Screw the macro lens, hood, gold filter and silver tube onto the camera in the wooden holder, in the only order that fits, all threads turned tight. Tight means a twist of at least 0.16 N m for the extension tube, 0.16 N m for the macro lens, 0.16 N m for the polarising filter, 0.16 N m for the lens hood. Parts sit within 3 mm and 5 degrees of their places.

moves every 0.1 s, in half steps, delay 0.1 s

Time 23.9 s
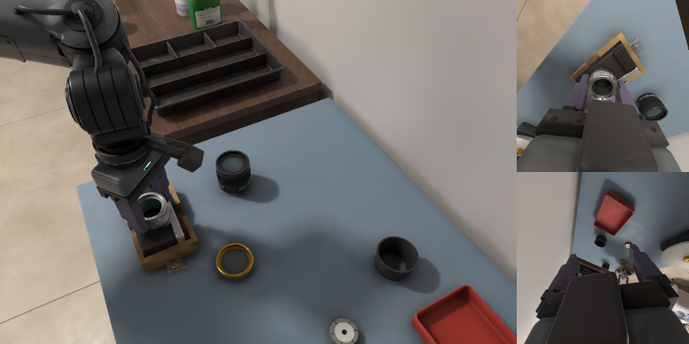C549 R578582275482585550453537420094e547515182 L458619336500600500550500587051e384538347

L500500500500600500500e534454588
L500502500500562500500
L500502500500522500500
hold
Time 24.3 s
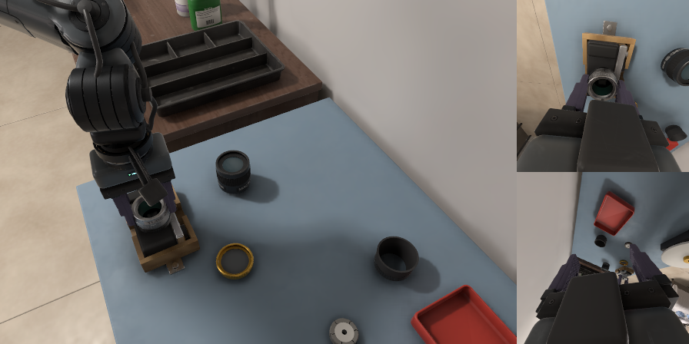C549 R578582276482585550453537420094e547515182 L458619337500600500593500535051e390530363

hold
L499500499500496500511
L499500499500494500500
L500500500500490500500
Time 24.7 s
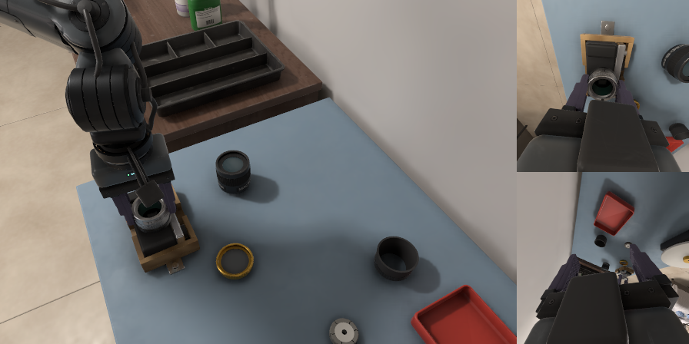C549 R578582276482585550453537420094e547515182 L458619337500600500594500534051e390529363

L500500500500480500500
L501500499500444500500
L501500499500408500500
L500502500500394500500
